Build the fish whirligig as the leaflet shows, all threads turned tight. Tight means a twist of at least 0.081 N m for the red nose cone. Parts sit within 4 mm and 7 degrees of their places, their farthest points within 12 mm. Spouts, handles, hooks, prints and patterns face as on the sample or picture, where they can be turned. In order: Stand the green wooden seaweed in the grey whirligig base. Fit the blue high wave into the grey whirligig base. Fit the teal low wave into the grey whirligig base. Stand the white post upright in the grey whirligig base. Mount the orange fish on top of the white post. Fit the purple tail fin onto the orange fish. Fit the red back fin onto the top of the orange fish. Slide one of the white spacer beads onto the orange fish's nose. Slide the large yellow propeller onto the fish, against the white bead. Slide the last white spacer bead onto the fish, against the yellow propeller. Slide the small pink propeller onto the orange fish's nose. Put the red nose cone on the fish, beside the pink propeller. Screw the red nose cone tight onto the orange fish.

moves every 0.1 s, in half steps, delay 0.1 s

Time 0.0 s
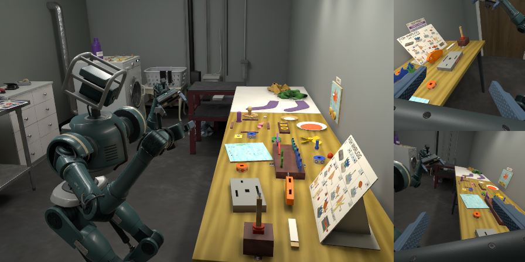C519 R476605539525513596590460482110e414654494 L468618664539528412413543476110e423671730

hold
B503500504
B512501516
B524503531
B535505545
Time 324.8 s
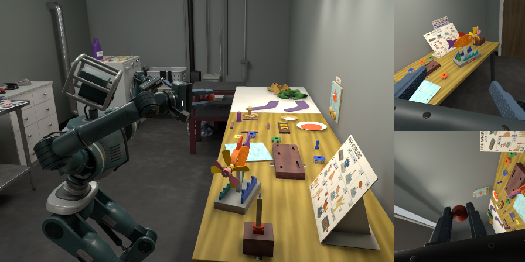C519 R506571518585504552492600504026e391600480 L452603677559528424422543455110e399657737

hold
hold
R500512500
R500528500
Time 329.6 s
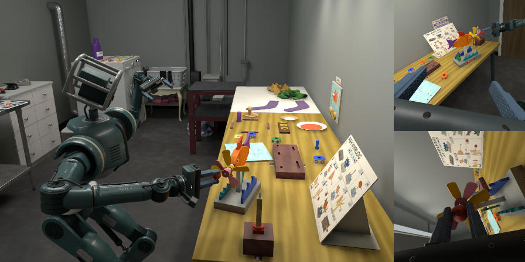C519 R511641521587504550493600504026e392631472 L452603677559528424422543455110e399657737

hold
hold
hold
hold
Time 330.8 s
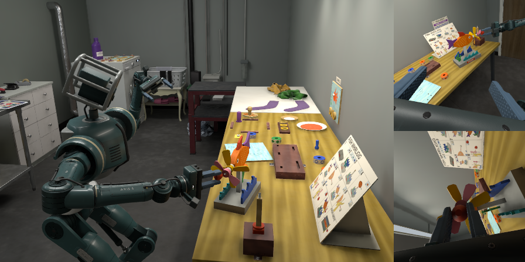C519 R512642520587504549493600504026e393630472 L452603677559528424422543455110e399657737

R510502497
R512500498
R511500501
R509502505
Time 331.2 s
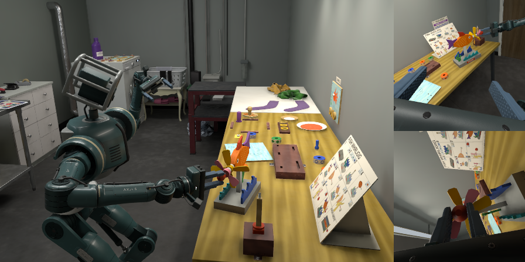C519 R515642520587504549493600504026e395629472 L452603677559528424422543455110e399657737

R508500506
R506500508
R505500509
R503500510
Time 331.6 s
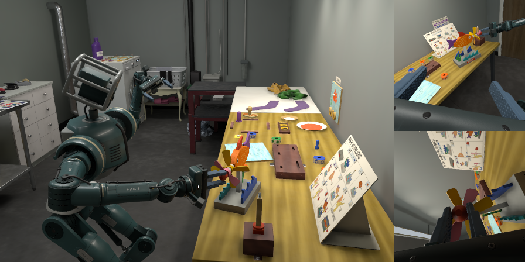C519 R517642521587504549493600504026e397629473 L452603677559528424422543455110e399657737

R503500510
R504500507
R502500506
hold
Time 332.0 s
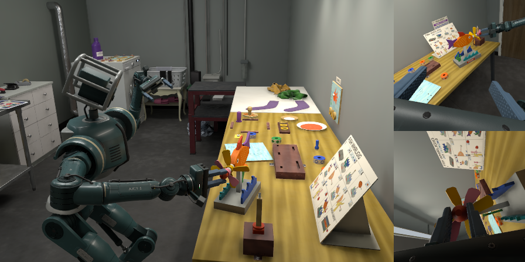C519 R517642523587504549493600504026e399628473 L452603677559528424422543455110e399657737

R501500502e504492502
R501500502e504492502
Re504496502
hold
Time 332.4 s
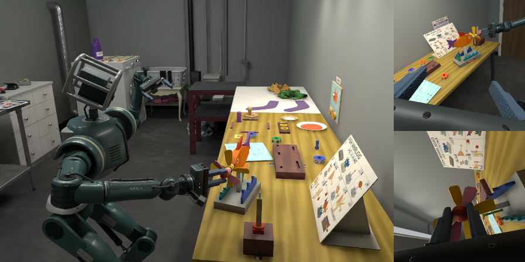C519 R518642524587504549493600505026e399627473 L452603677559528424422543455110e399657737

hold
hold
hold
hold
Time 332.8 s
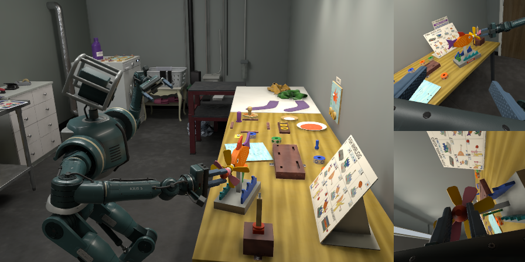C519 R518642524587504549493600505026e399627473 L452603677559528424422543455110e399657737

hold
hold
hold
hold
